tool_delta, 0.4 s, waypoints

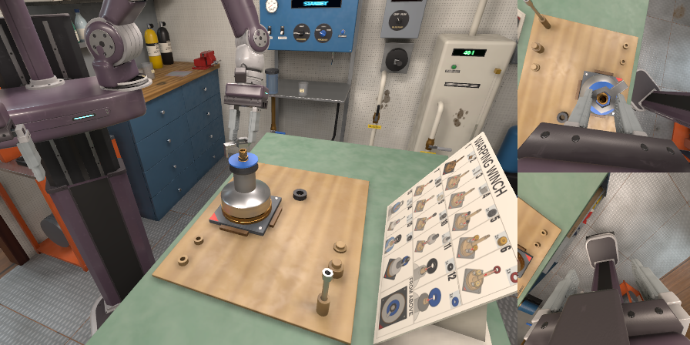R -439 255 401, 0 100 0, -87 0 -50, 94. L -49 300 644, -14 91 -39, -94 0 34, 39. Base. Camera 548, -2 53 85, 100 3 0

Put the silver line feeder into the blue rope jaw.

R502499500500500500500 L489503520499500502490 B500500500
